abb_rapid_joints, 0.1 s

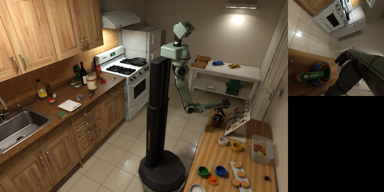R joints -42 13 90 44 -89 -114, 368 462 981, 24 43 -87, -87 49 0, 99, tips 19 -5 149, 30 114 151, 8 113 150, -13 48 79. Torso joints 821. Base. Camera 721 -1224 2085, -55 66 -52, 76 65 1
MoveAbsJ [-42.4,13.4,90.0,44.1,-89.1,-113.6], vmax, fine, tool0;
g_MoveTo 99.3;
Set_thumb [19.4,-4.6,148.9];
Set_index [30.4,114.3,150.6];
Set_middle [8.2,113.1,149.9];
Set_ring [-13.3,48.3,79.4];
Set_torso [821.2];
Set_base [0.0,0.0,0.0];

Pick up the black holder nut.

MoveAbsJ [-41.9,9.9,95.5,40.2,-84.7,-102.7], vmax, fine, tool0;
g_MoveTo 81.8;
Set_thumb [19.4,5.4,148.9];
Set_index [30.4,105.3,150.6];
Set_middle [8.2,102.1,149.9];
Set_ring [-13.3,48.3,79.5];
